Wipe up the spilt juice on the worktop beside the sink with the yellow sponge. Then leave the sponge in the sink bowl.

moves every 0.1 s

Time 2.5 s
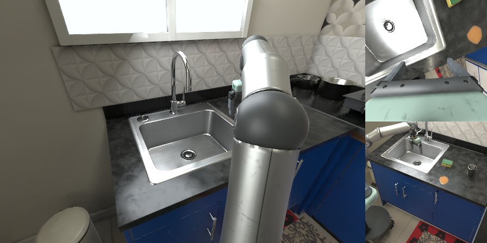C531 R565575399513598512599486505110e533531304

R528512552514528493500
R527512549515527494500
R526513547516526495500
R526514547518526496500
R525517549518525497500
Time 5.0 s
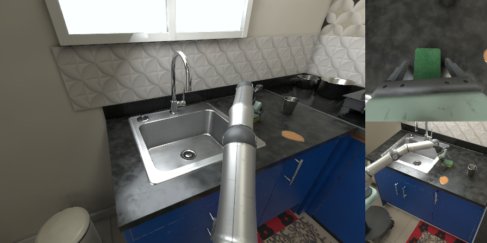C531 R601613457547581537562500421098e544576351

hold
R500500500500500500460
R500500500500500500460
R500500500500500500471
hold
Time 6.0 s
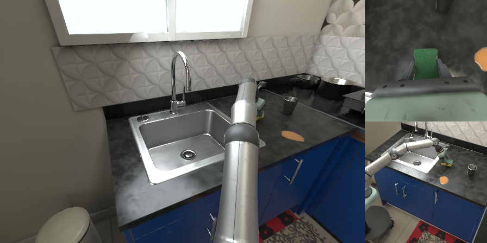C531 R604607454547580537562500421053e545573349

R523482476
R532489468
R536498465
R536503464
R534505467
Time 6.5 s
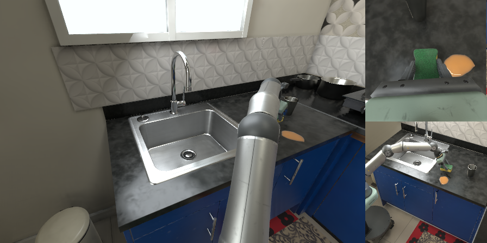C531 R622604436547580537562500421053e549558337

R527503473
R517502481
R508501490
hold
hold
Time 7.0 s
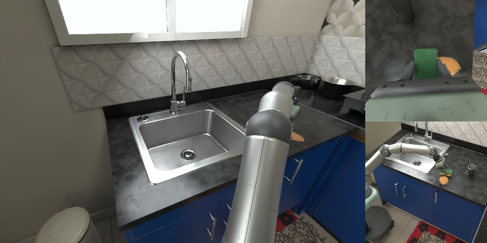C531 R628605429547580537562500421053e551554332

hold
R500510501
R500520501
R503523498
R506518493
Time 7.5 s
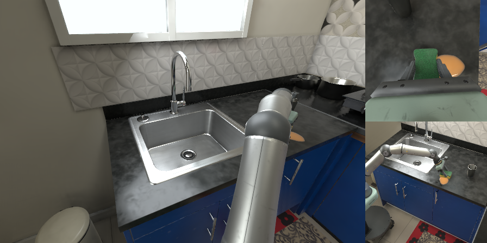C531 R629613428547580537562500421053e551554333

R511510486
R514504480
R518503476
R518503475
R517503476
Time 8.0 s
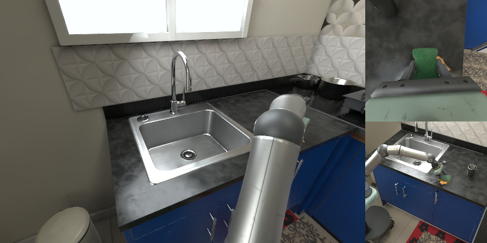C531 R637614418547580537562500421054e554550327

R516503476
R515503476
R511503478
R501502484
R490502492
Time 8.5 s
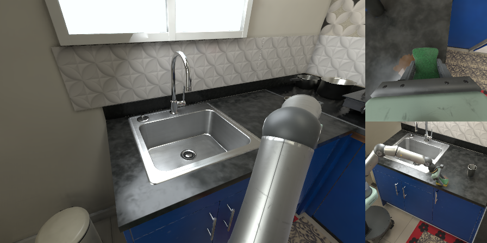C531 R640614408547580537562501421054e555546321

R483502505
R480502516
R481501522
R483501523
R484502524
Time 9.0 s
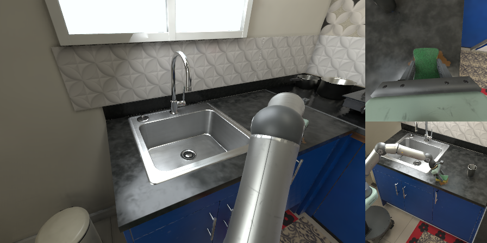C531 R631613416547580537561500421054e551547324

R483502525
R483502524
R482498522
R482485513
R481473505500499500500
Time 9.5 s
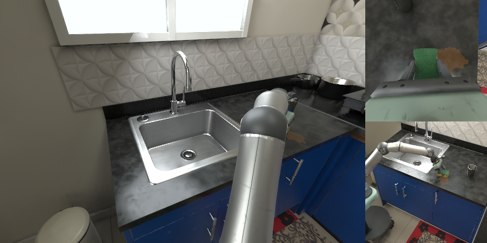C531 R622609426547580537562500421053e547550330

R471471501500496500500
R458480503500492500500e485482483
R450489504500490500500
R451497504500489501500
R459500504500491500500
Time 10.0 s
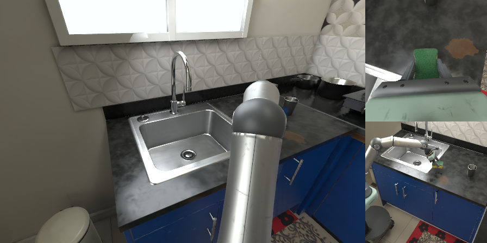C531 R599602428540580544574500432053e539542322

R473500502500494500500
R486501501500496501500
hold
hold
R500500500
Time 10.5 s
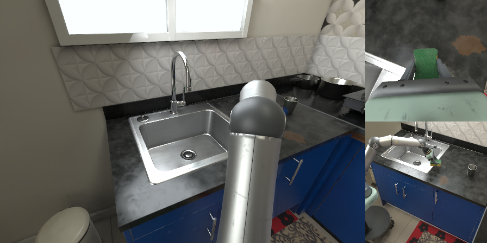C531 R594602428538581546577500436053e536540320

R498500500
R486500501500497500500
R472500503500493500500
R459500505500490500500
R450501506500489500500
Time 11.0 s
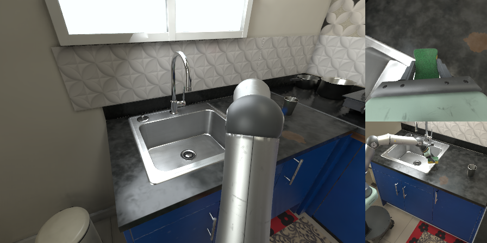C531 R580602430532581550583500445053e533538317

R447501506500488500500
R447500506500487500500
R447500504500487500500
R446500504500487500500
R447505505500487500500
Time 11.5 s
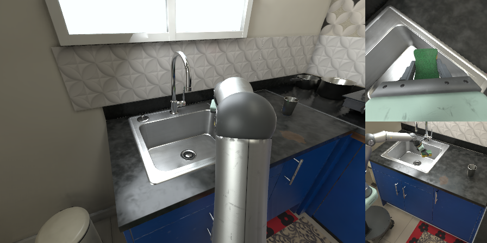C531 R550602433520580556594500467053e527535313

R451514507500488500500
R463527511500491500500
R477538515500494500500
R491545517
R499546516
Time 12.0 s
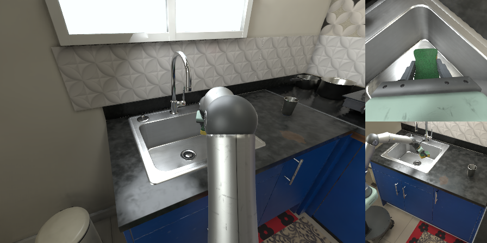C531 R536621440513580558598500478053e524540321

R503546516500499500500
R503544516
R503544515
R502544513
R502539510
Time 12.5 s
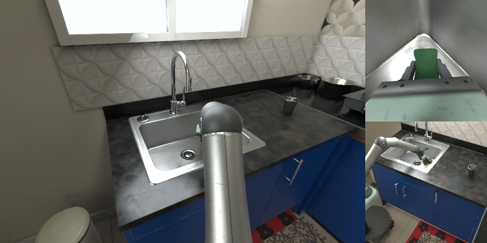C531 R537645448512581558598500479053e524551335

R501533507
R500524504
R500516502
R500508501
hold
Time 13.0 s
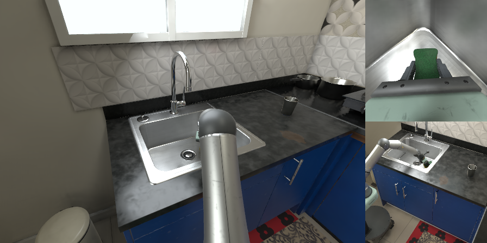C531 R537655450512580558598500479053e523557341

hold
hold
R500500500500500500534
hold
hold
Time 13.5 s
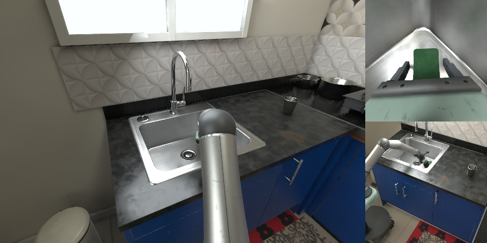C531 R537655450512580558598500479087e523557341

hold
R500494499
R499483498
R499472496
R498464494
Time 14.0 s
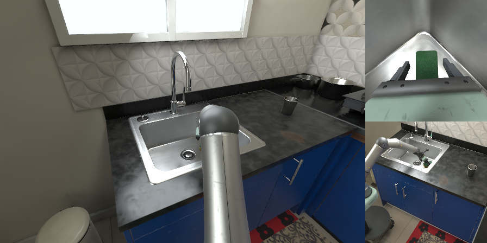C531 R537646448512580558598500479087e523554338

R497459491
R496455487
R496454484e504477473
R495454483
R496455483
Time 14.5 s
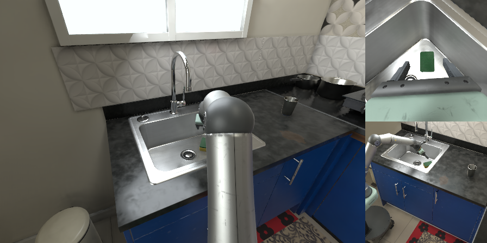C531 R535621440512580558598500479087e524542324

R495455483
R498456484
R498458485
R498465487
R499474490
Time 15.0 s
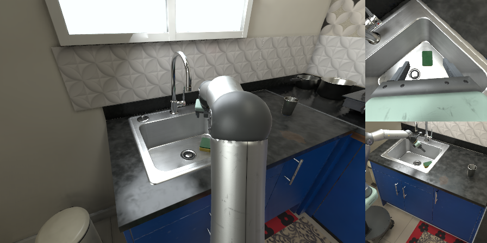C531 R533599432512580558598500479087e524534311

R500484494
R500493497
hold
hold
hold
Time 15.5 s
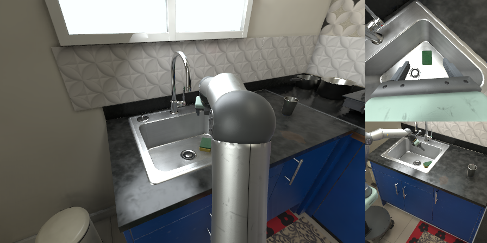C531 R533597431512580558598500479087e524533308

hold
hold
hold
hold
hold
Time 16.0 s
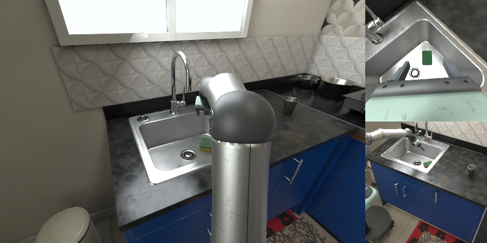C531 R533597431512580558598500479087e524533308

hold
hold
hold
hold
hold
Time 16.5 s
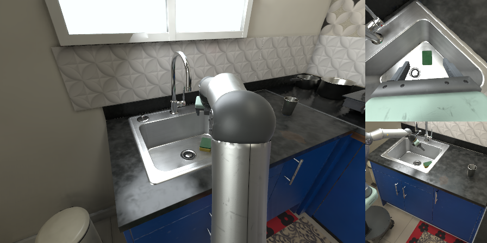C531 R533597431512580558598500479087e524533308

hold
hold
hold
hold
hold
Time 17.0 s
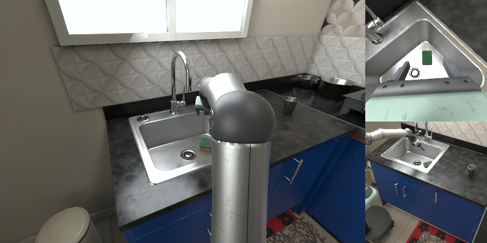C531 R533597431512580558598500479087e524533308

done
